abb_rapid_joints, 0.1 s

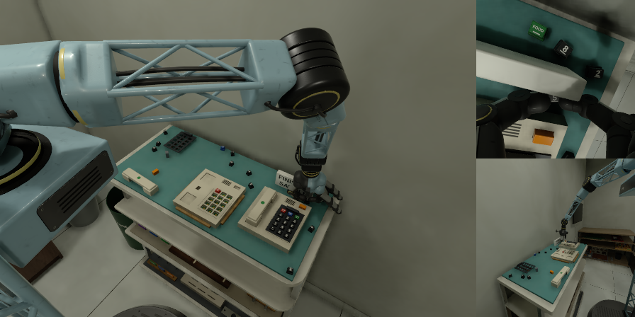R joints 55 88 28 74 107 -25 -82, 674 -468 32, 16 -11 -98, 8 -99 12, 10, tips 0 -19 158, 30 116 164, 0 14 160, -30 116 164. Torso joints 904. Base. Camera -98 -452 896, 69 25 -68, 37 -93 3
MoveAbsJ [55.5,87.6,27.8,74.1,106.6,-24.7,-82.3], vmax, fine, tool0;
g_MoveTo 9.8;
Set_thumb [0.0,-18.9,157.5];
Set_index [30.3,116.2,163.6];
Set_middle [0.0,14.2,160.3];
Set_ring [-30.3,115.7,163.9];
Set_torso [904.5];
Set_base [0.0,0.0,0.0];

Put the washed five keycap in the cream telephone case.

MoveAbsJ [55.2,85.1,27.1,77.3,105.8,-24.0,-79.7], vmax, fine, tool0;
g_MoveTo 7.7;
Set_thumb [0.0,-18.1,157.0];
Set_index [30.3,115.9,163.8];
Set_middle [0.0,12.4,159.7];
Set_ring [-30.3,115.9,163.8];
Set_base [0.3,0.0,0.0];
